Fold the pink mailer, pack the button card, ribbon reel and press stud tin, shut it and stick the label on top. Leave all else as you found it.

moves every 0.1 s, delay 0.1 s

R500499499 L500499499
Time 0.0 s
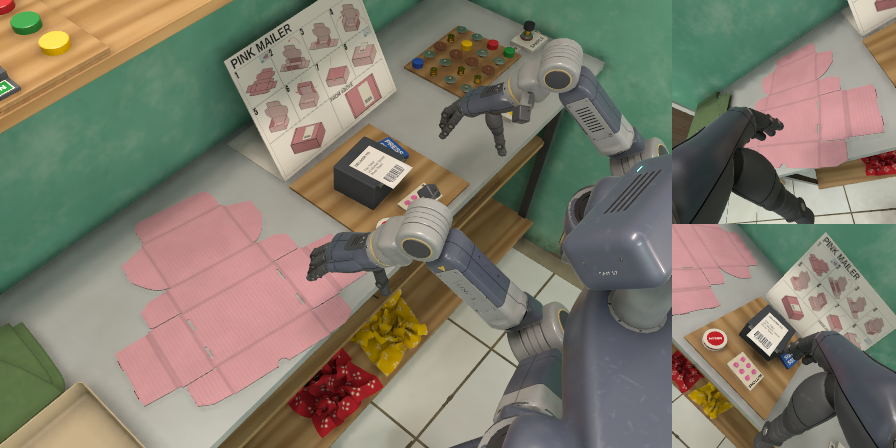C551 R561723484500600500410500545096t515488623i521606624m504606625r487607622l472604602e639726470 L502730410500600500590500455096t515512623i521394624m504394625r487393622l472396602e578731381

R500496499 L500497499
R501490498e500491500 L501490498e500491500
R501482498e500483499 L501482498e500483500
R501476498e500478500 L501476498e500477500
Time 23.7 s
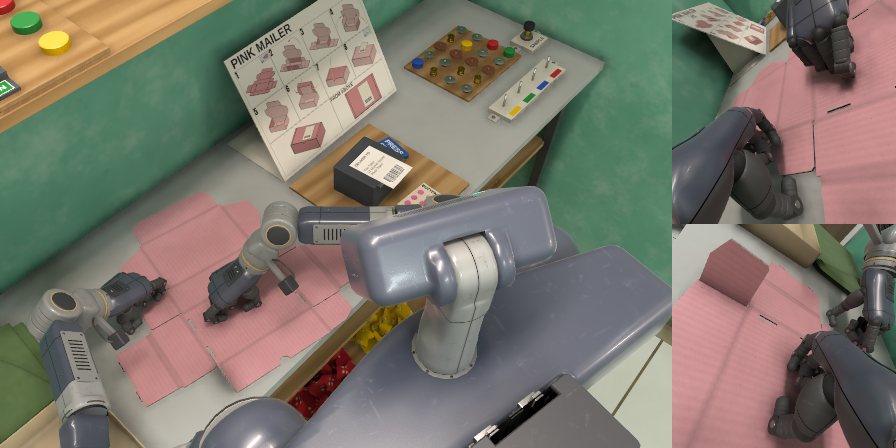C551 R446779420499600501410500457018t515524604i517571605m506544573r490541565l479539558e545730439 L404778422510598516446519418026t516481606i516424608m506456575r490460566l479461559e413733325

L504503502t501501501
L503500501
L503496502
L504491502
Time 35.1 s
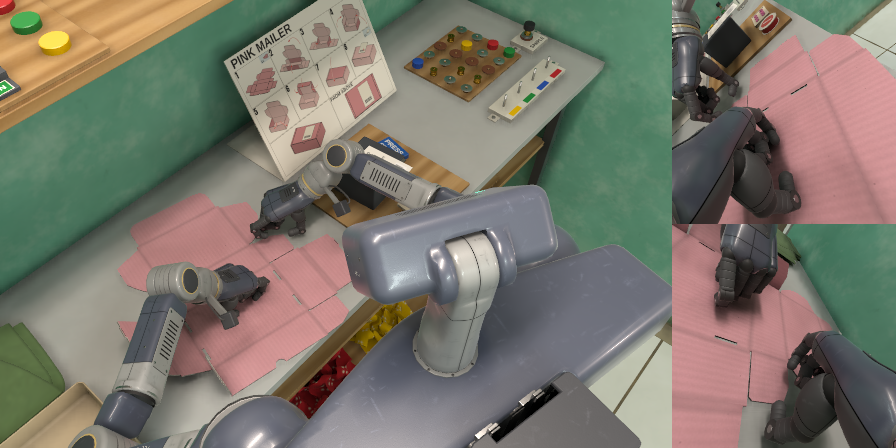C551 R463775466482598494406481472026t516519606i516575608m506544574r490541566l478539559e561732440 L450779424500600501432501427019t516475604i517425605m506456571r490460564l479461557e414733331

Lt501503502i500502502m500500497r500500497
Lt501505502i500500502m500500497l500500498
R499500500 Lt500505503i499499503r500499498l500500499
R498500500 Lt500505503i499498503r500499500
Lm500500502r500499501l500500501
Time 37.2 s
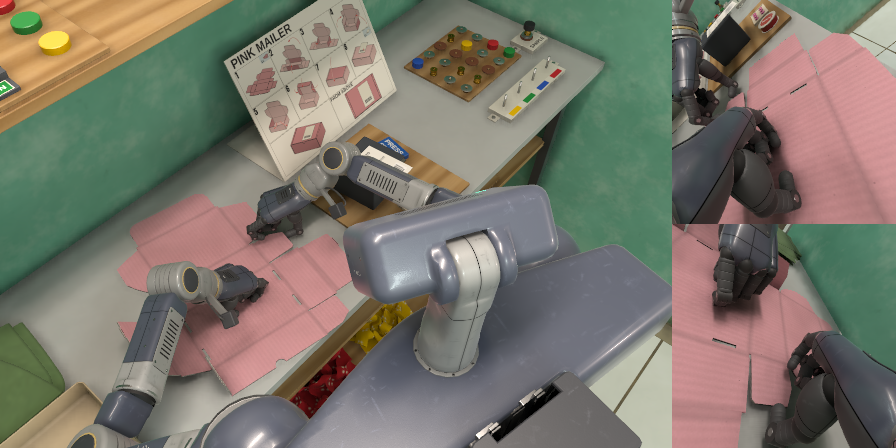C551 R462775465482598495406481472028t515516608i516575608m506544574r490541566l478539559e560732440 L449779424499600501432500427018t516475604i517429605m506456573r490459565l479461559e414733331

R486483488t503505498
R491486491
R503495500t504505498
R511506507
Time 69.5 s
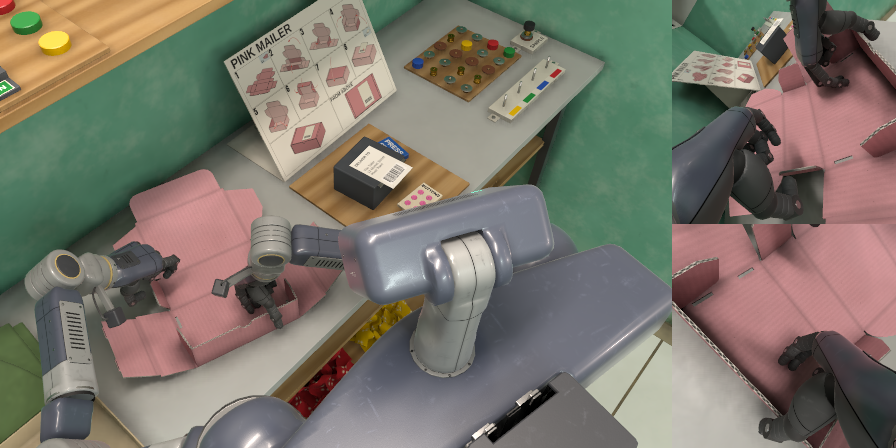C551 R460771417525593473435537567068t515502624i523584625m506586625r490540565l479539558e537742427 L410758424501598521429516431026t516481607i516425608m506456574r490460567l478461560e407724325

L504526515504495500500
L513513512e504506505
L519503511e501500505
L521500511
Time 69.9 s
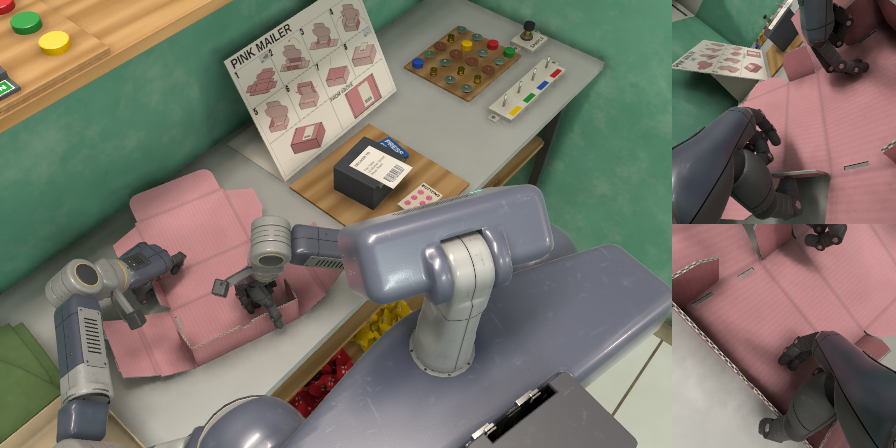C551 R460771417525593473435537567068t515502624i523584625m506586625r490540565l479539558e537742427 L413766431500597526434519427026t516481607i516425608m506456574r490460567l478461560e410729326

L512497506
L497491498
L488482493
L487473492
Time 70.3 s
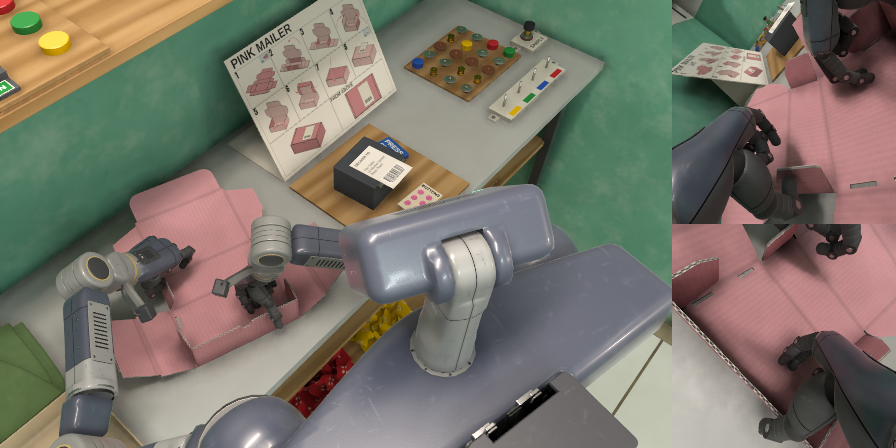C551 R460771417525593473435537567068t515502624i523584625m506585625r490540565l479539558e537742427 L415763432500597526434519427026t516481607i516425608m506456574r490460567l478461560e410728328

L488478494497503500500
L490493497492508499500
L491504499489511498500
L491508499488512498500
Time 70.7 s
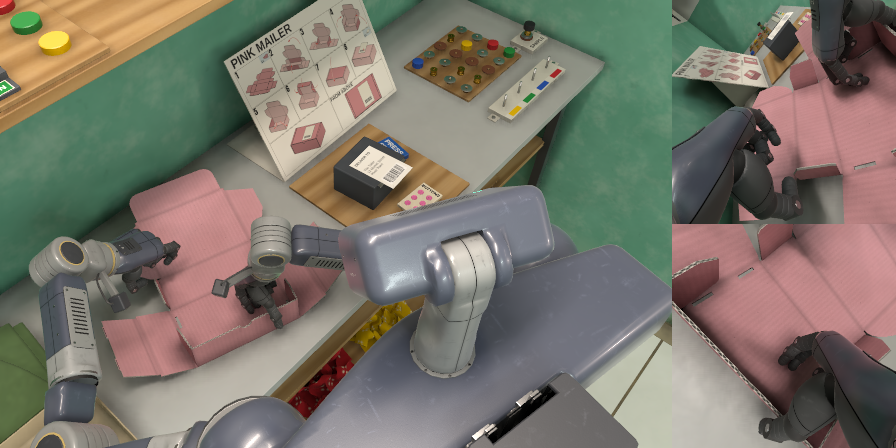C551 R460771417525593473435537567068t515502624i523584625m506586625r490540565l479539558e537742427 L410756429502598518429515431026t516481607i516425608m506456574r490460567l478461560e407722330

L491508499487512498500
L491507499488512498500
L494505499491509498500
L497502499
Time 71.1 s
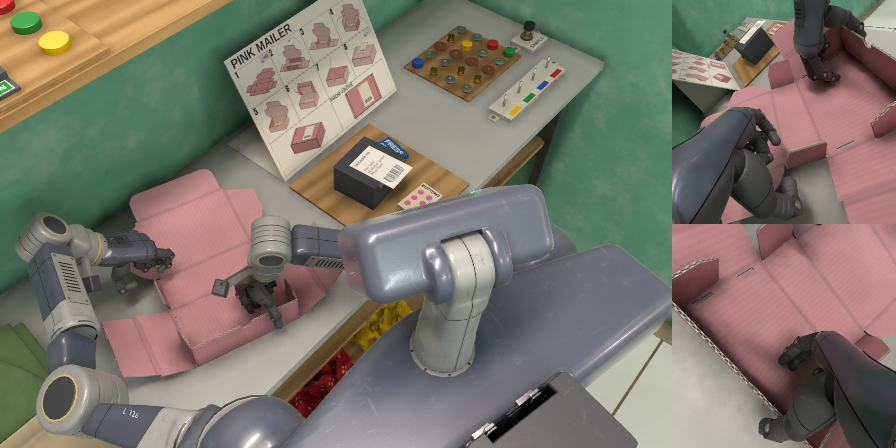C551 R460771417525593473435537567068t515502624i523584625m506585625r490540565l479539558e537742427 L406760428508600500418506444026t516481607i516425608m506456574r490460567l478461560e409713346

hold
hold
hold
L500503500
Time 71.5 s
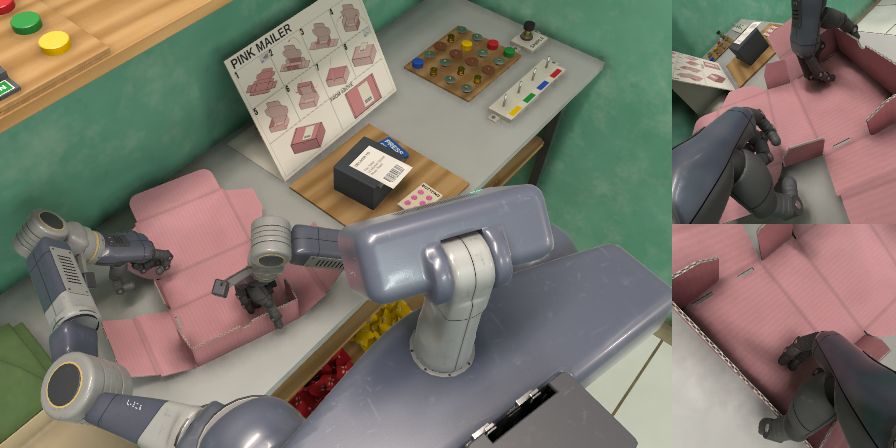C551 R460771417525593473435537567068t515502624i523584625m506586625r490540565l479539558e537742427 L405760427508600498417506445026t516481607i516425608m506456574r490460567l478461560e410711349

L500507499
L502512496
L504515493
L504512493e497506492
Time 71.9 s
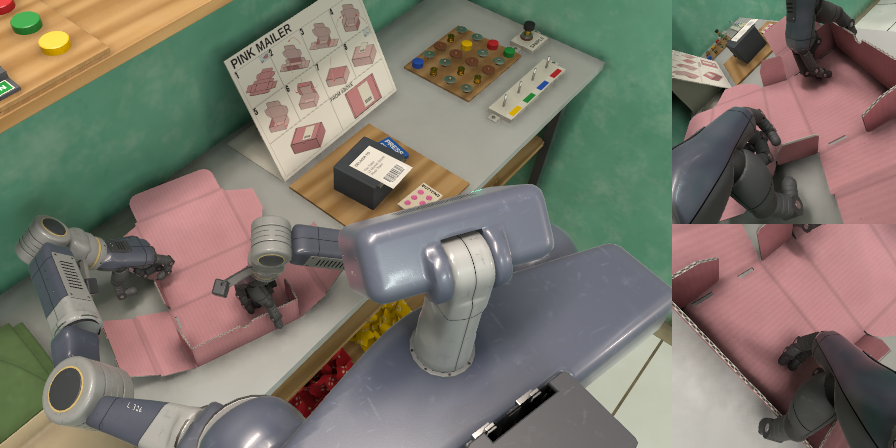C551 R460771417525593473435537567068t515502624i523584625m506585625r490540565l479539558e537742427 L405764426508600498417506445026t516481607i516425608m506456574r490460567l478461560e411713349

L504506494
L505500493
L508498490
L510498488
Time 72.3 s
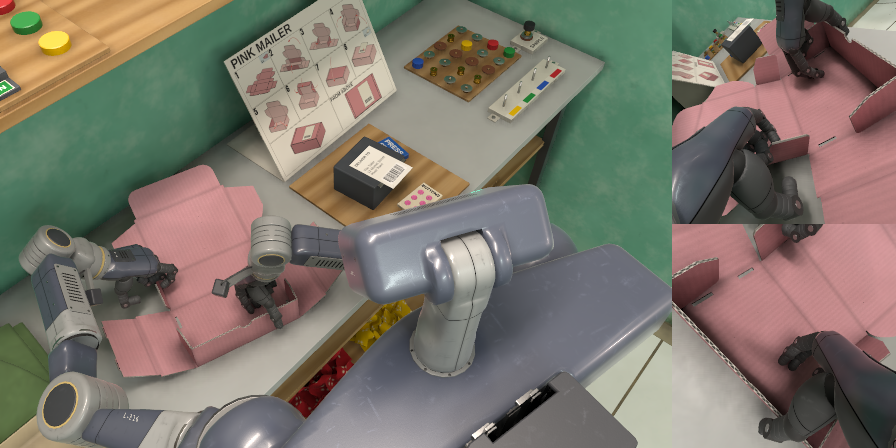C551 R460771417525593473435537567068t515502624i524584625m506585625r490540565l479539558e537742427 L407765423508600498417506445026t516481607i516425608m506457574r490460567l478461560e409716344

L511499487m500500501
L510501487
L509502487
L509504487499502500500m500500502
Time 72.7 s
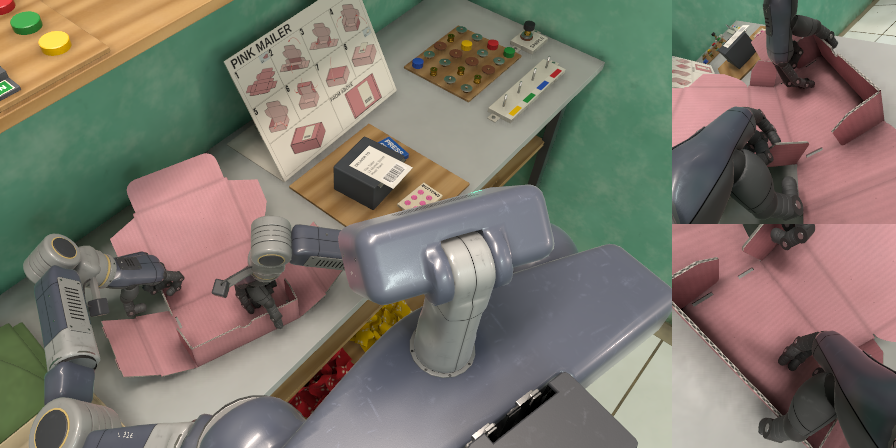C551 R460771417525593473435537567068t515502624i524584625m506586625r490540565l479539558e537742427 L411764418508600498417506444026t516481607i516425608m506457573r490460567l478461560e408719336

L508505487499503500500
L508506487499504500500
L507507488499505500500e499502493
L504506493499504500500
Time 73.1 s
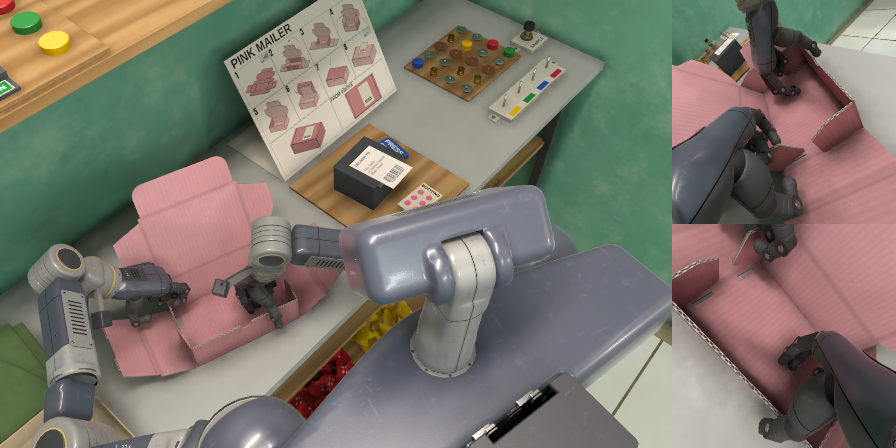C551 R460771417525593473435537567068t515502624i523584625m506586625r490540565l479539558e537742427 L415765412508600498415506448026t516481607i516425608m506457574r490460567l478461560e407722331

hold
hold
Lm499499502
hold
L503506496499502501500
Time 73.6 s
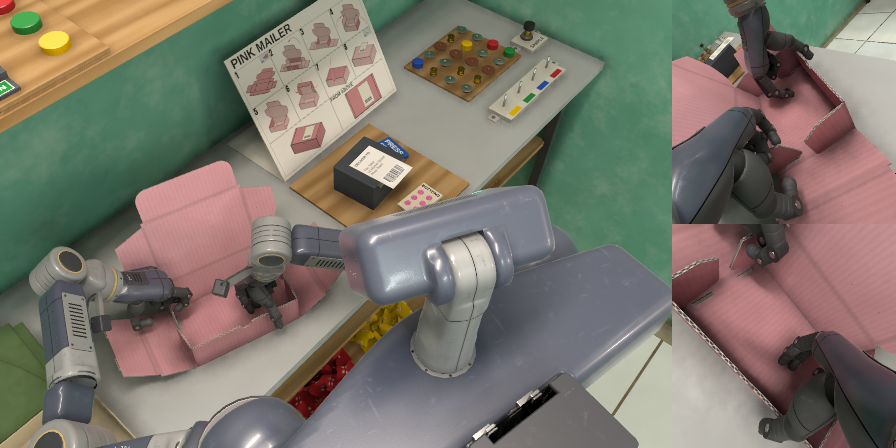C551 R460771417525593473435537567068t515502624i524584625m506586625r490540565l479539558e537742427 L415766411508600498413506451026t516481607i516425608m506457574r490460567l478461560e407721330

L505509491499504501500
L506510489499505501500
L506510489499504500500
L505510489499503500500m501500501
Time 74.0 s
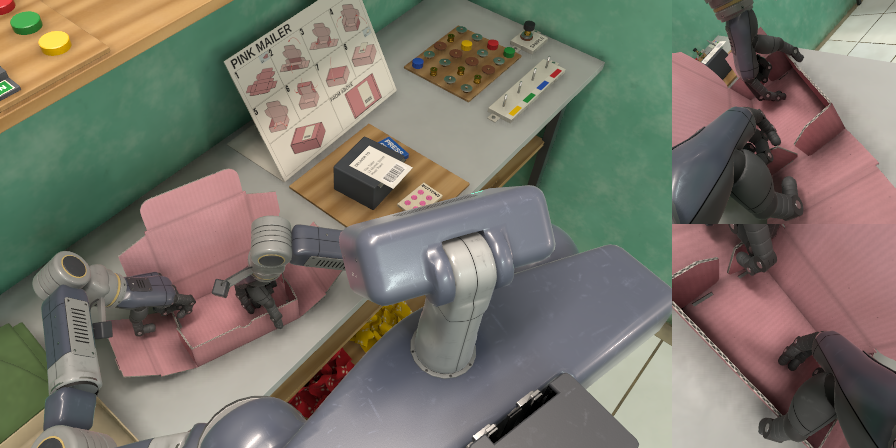C551 R460771417525593473435537567068t515502624i523584625m506586625r490540565l479539558e537742427 L417767408507600497411505455026t516481607i516425608m505456574r490460567l478461560e407723328

L505510489r500499500
L505509489498500500500m501500499
L505510488
L503511491
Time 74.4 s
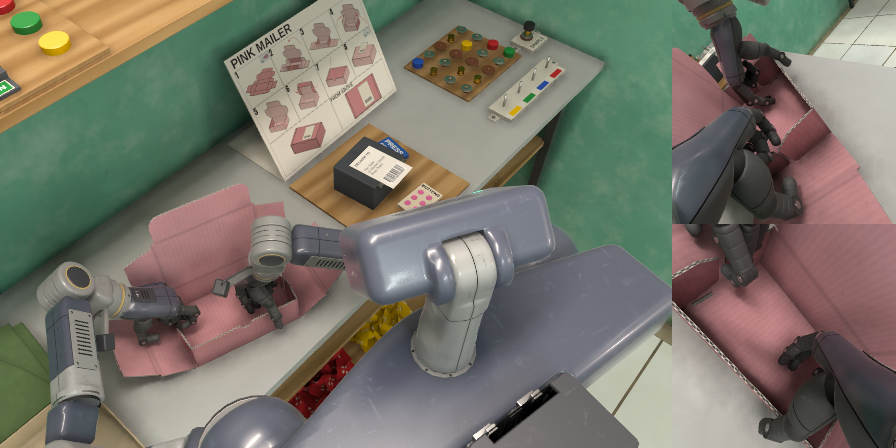C551 R460771417525593473435537567068t515502624i524584625m506586625r490540565l479539558e537742427 L419769404508600498410506457026t516481607i516425608m506456575r490459566l478461560e408726324

L500510497
L499509499
Lm499501500
Lr500501501
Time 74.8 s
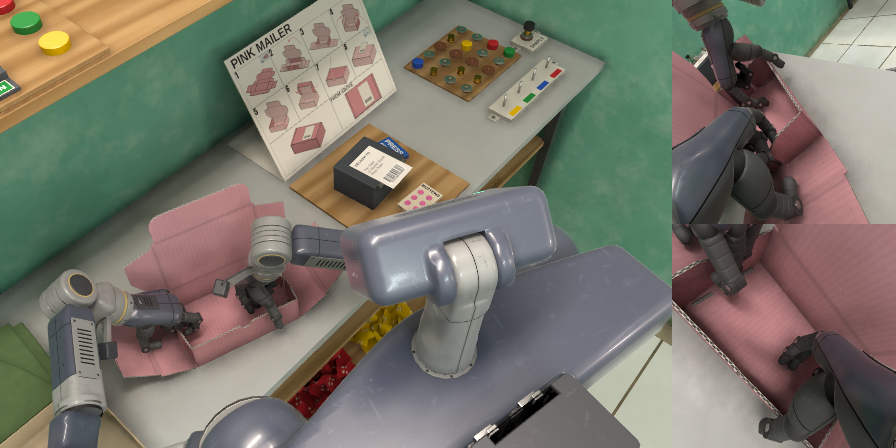C551 R460771417525593473435537567068t515502624i524584625m506586625r490540565l479539558e537742427 L420771402508600498410506457026t516481607i516425608m507456574r490459565l478461560e409727322

hold
hold
R505502500m500502501r500500501
R505489501i500504501m500503501l500500501
R504471500t500501500i500504500m500503500
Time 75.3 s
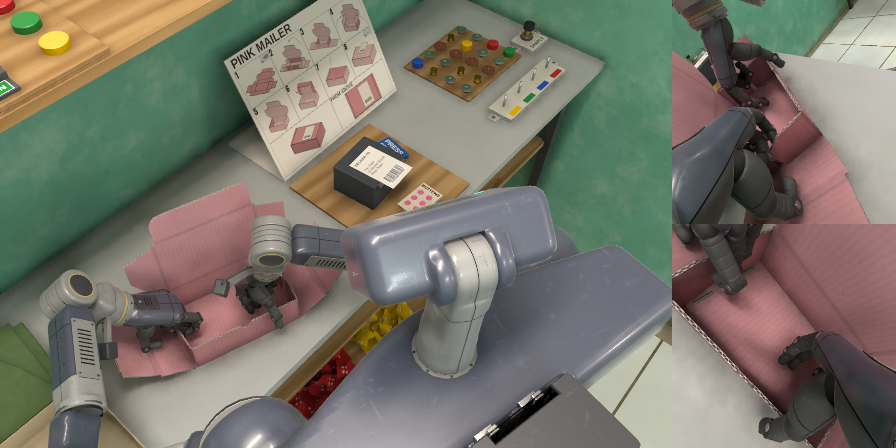C551 R461770417526593472436538566068t515503624i524586625m506587625r490540565l479539558e536742428 L420771402508600499410506457026t516481607i516425608m506457574r490460565l478461560e409727322

R504456497500499500500i500503500e488480512
R507456499503495503500r500500501e498476519 Lm501500501r500500502
R510464503505491507500e512476523
R512475506506489509500e521481520
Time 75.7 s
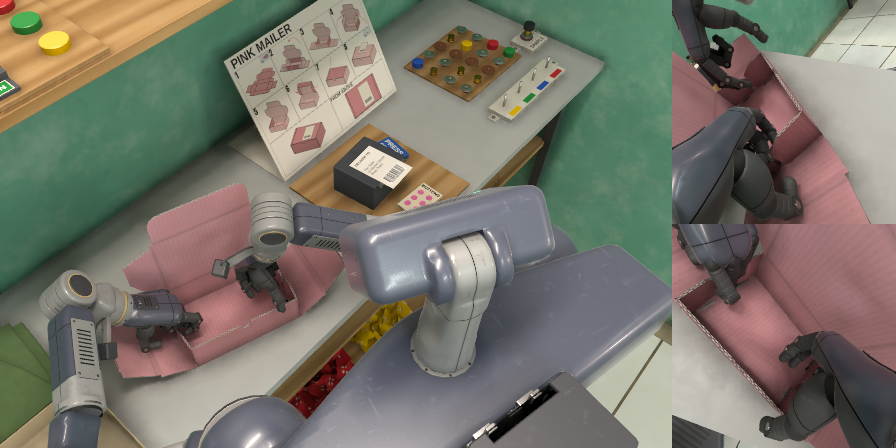C551 R463754417526593474433536565071t515504624i524590626m506590625r490540566l478539559e534734433 L420771402508600499410507457026t516481607i516425608m506457574r490460566l478461560e409727321

R512483507507488509500e524492513
R511487508507488510500e524501506
R511489508507488510500e526505504
R511489508507488510500
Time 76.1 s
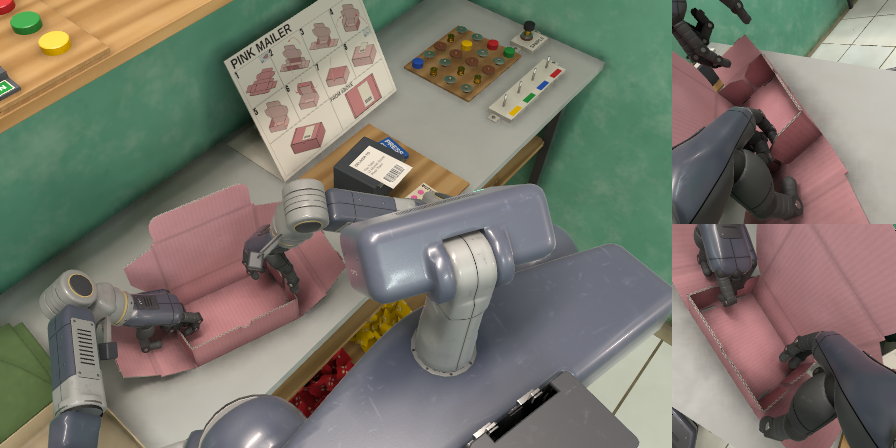C551 R468745420515598488418519554071t515504624i524590626m506590625r490540566l478539559e544730439 L420771402508600499410506457026t516481607i516425608m507457574r490460566l478461560e409727321

R510490508507489509500 Lm499499501
R506494505504494505500
R502499501501498502500
hold
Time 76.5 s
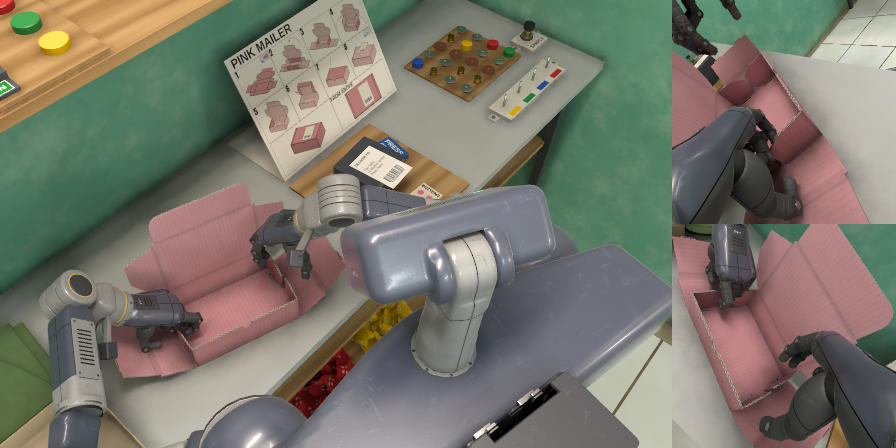C551 R472741424504600499410504543071t515504624i524590626m506590625r490540566l478539559e553732440 L420771402508600499410506457026t516481607i516425608m506456574r490460566l478461560e409727321

Lm500500502
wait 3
R500501500
hold
Lr500499501
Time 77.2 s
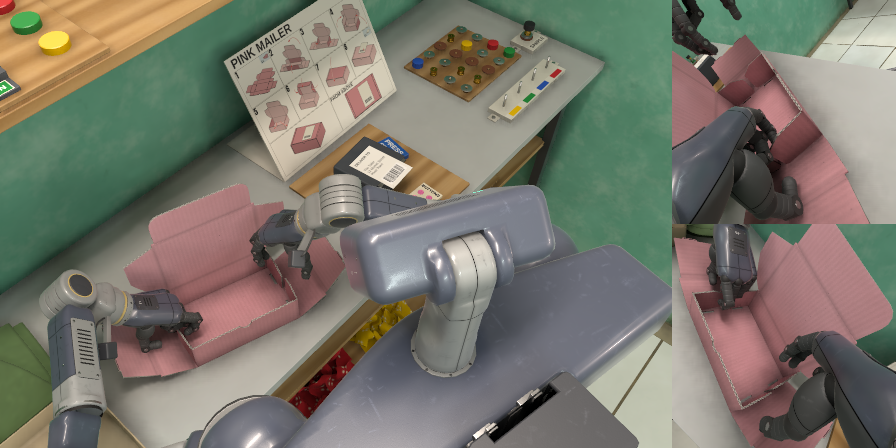C551 R471741424503600499409503542071t515504624i524590626m506590625r490540566l478539559e554732439 L420771402508600499410507457026t516481607i516425608m506456574r490460566l478461560e408727321

hold
hold
R506499506500493503500t500511500i500493499m500492500 Lr500500501
R512497513501487507500t500513500i500489499m500488500 L499509500m501500502
R514496516501485510500t500507500i500488500m500488500 L499508501
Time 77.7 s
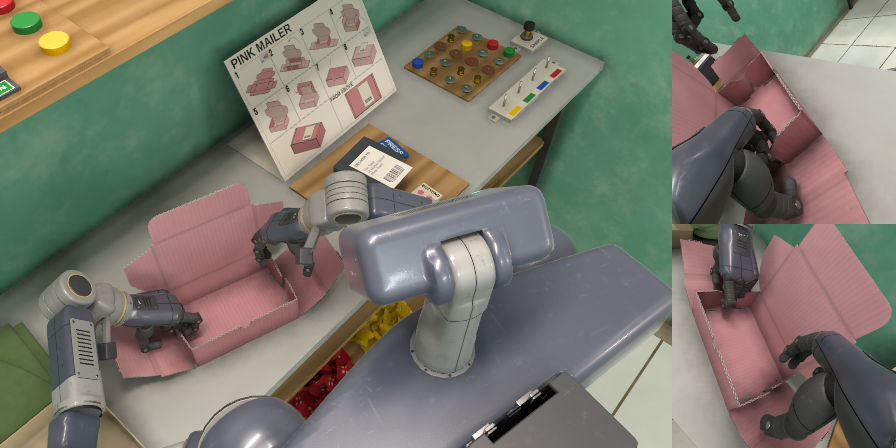C551 R473741426500600499407500536062t515509624i524586625m506586625r490540566l478539559e557733439 L420771402508600499410507457026t516481607i516425608m506457574r490459566l478461560e408727321

R514496515501485510500t500504500i500494500m500495500 L498508501
R513497515502485509500t500499500i500500501m501500500 Lm500500501
R512497515502485509500t500507500i500498500m500497500r500500499 L497509501
R513498516501484509500t500502500i500498500m500498500r499500500e524508485 Lr501500501
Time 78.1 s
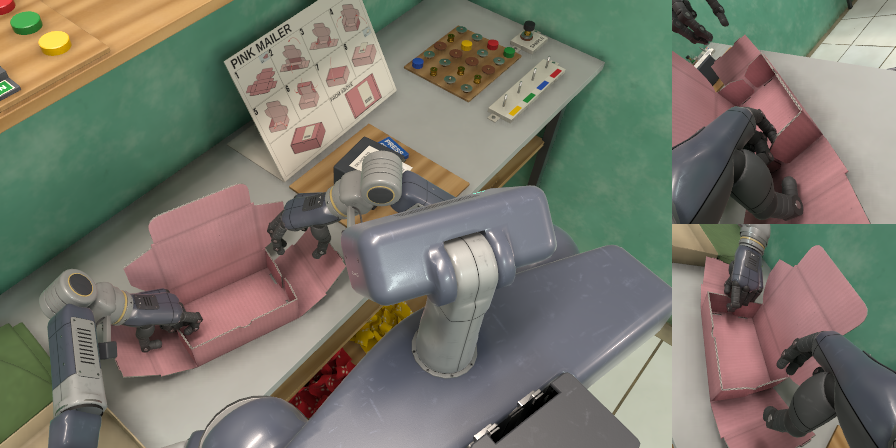C551 R479739432485599500402485513049t515514624i524579626m507578625r490540566l478539559e571740433 L420771402508600498410506458026t516481607i516425608m507457575r490460566l478461560e408727322

R515499517501484509500t500506500i500496500m500497500r500500499 L498508501
R516502517501485509500t500499500i500499500m500501500r500500501 Lm499500501
R518506517500485509500m500501500
R520510518499484508500i500501500m500501500
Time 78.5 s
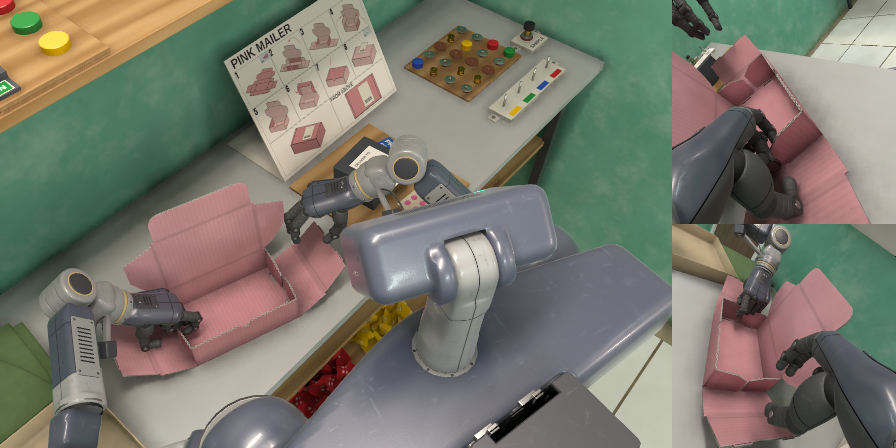C551 R485739440472596496405471490042t515518624i524575625m506576625r490540566l478539559e580744426 L420771402508600499410506458026t516481607i516425608m506457575r490460565l478461560e409727322

R522513518498484508500
R523514518497485509500 Lr500500502
R523515518497484508500r500500499 Lm500499500
R523515519498484508500
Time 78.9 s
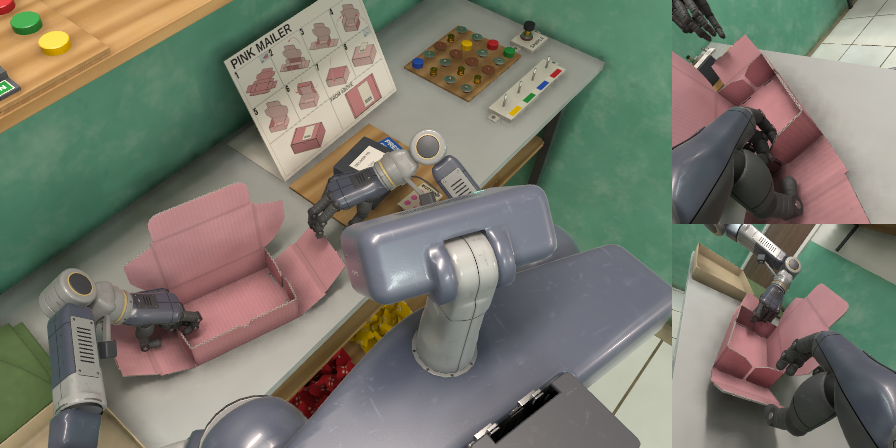C551 R495745447461591484414458470044t515517624i524576625m506577625r490540567l478539559e583747421 L420771402508600499410506457025t516481607i516425608m506457575r490460565l478461560e409727322

R521513517498486508500
R512508510499491505500
R503503503e502496504 Lm500500501
hold
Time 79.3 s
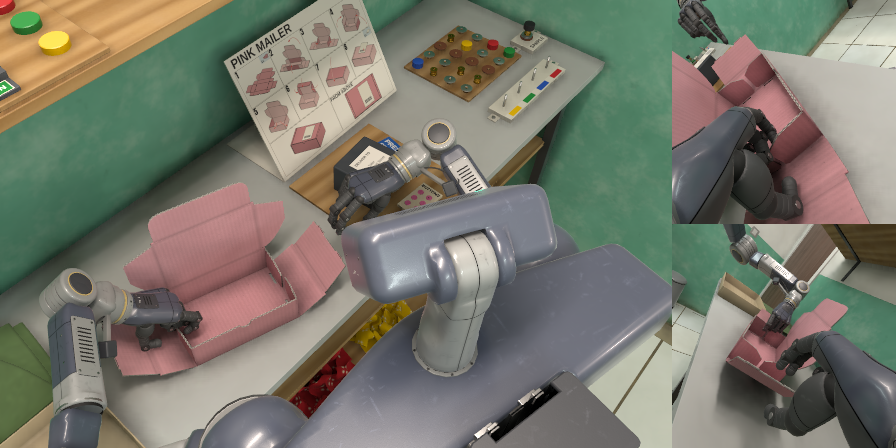C551 R502749453456586475426449457044t515517624i524576625m506577625r490540566l478539559e582746423 L420771402508600499410506457026t516481607i516425608m506456574r490460566l478461560e409727322

hold
hold
Lm500500502r500499502
L498509500498499502500
L498509500501499504500
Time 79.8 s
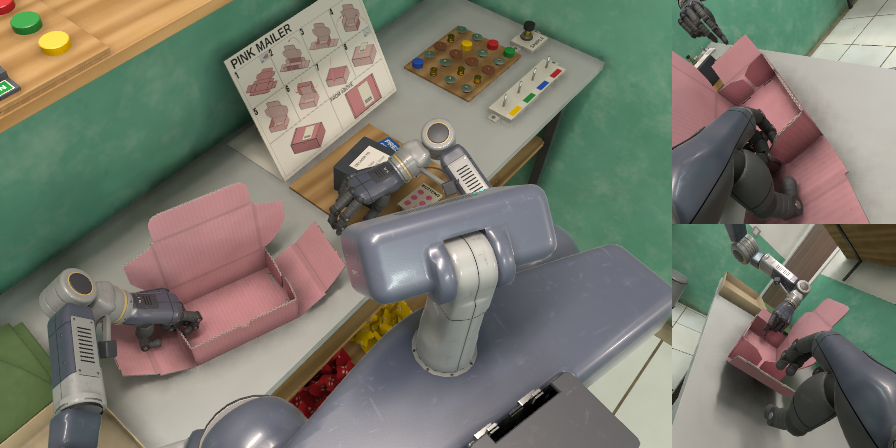C551 R502749453456586475425450457044t515517624i524576625m506577625r490540566l478539559e583745423 L420771402508600499410506457026t516481607i516425608m506456574r490460566l478461560e409727322

L497509501502499505500e499500495
L497509501502500506500r500500502
L497509501503500506500
L497509501503499506500
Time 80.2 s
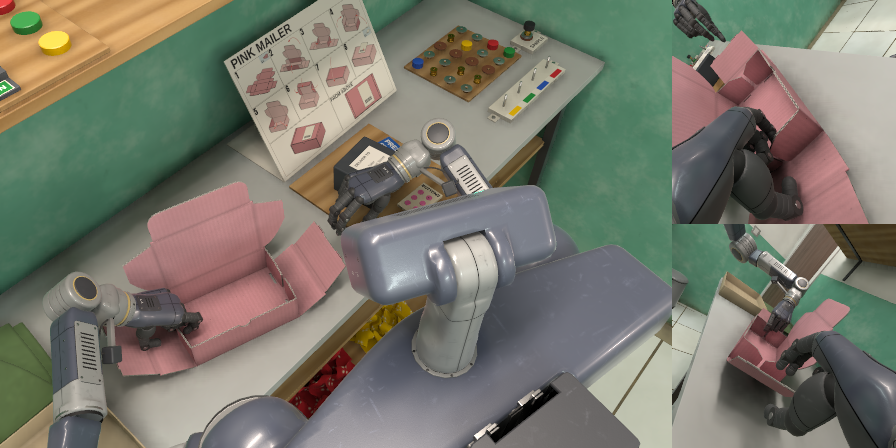C551 R502749453456586475425450457044t515517624i524576625m506577625r490540566l478539559e583746423 L419771403501600505409503458026t516481607i516425608m506456574r490460566l478461560e408727319

L497509501501499505500
L498509500499499502500r500500501
R500500500
Lm500501502
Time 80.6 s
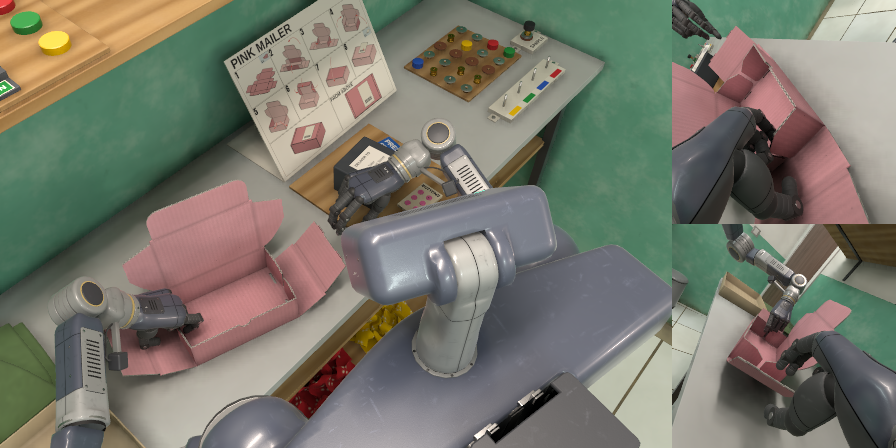C551 R502749453456586475425450457044t515517624i524576625m506577625r490540566l478539559e583745423 L419771404495599511410500457026t516481607i516425608m506456574r490460567l478461560e409728316

hold
R499513500
R499535501 Lm500500501
R496540500499500501500
